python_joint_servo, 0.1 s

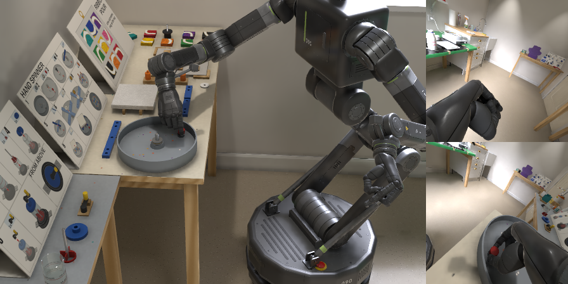R joints 55 19 -44 69 78 -77 -39, 532 -53 44, -16 10 -98, 30 95 5, 7, tips 19 30 124, 16 60 125, 7 45 63, -10 43 56, -22 42 51. L joints -32 33 52 133 10 -72 111, 288 608 164, 80 19 -57, 23 -97 0, 0, tips 21 -44 81, 17 -48 124, 6 -44 74, -10 -41 66, -22 -39 60. Torso joints 281. Base. Camera 1117 1516 1162, -33 -75 -57, -91 41 0
right.servo_j([0.963, 0.330, -0.763, 1.205, 1.362, -1.350, -0.680])
right.gripper.move(0.007)
right.move_thumb(0.019, 0.030, 0.124)
right.move_index(0.016, 0.060, 0.125)
right.move_middle(0.007, 0.045, 0.063)
right.move_ring(-0.010, 0.043, 0.056)
right.move_little(-0.022, 0.042, 0.051)
left.servo_j([-0.553, 0.569, 0.901, 2.316, 0.180, -1.254, 1.942])
left.gripper.move(0.000)
left.move_thumb(0.021, -0.044, 0.081)
left.move_index(0.017, -0.048, 0.124)
left.move_middle(0.006, -0.044, 0.074)
left.move_ring(-0.010, -0.041, 0.066)
left.move_little(-0.022, -0.039, 0.060)
torso.move(0.281)
base.move(0.000, 0.000, 0.000)

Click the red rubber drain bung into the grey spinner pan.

right.servo_j([0.961, 0.329, -0.766, 1.202, 1.357, -1.351, -0.678])
right.gripper.move(0.000)
right.move_thumb(0.018, 0.056, 0.115)
right.move_index(0.020, 0.036, 0.115)
right.move_middle(0.007, 0.045, 0.062)
right.move_little(-0.022, 0.042, 0.050)
left.servo_j([-0.552, 0.571, 0.902, 2.316, 0.181, -1.256, 1.942])
left.move_thumb(0.021, -0.044, 0.080)
left.move_ring(-0.010, -0.040, 0.067)
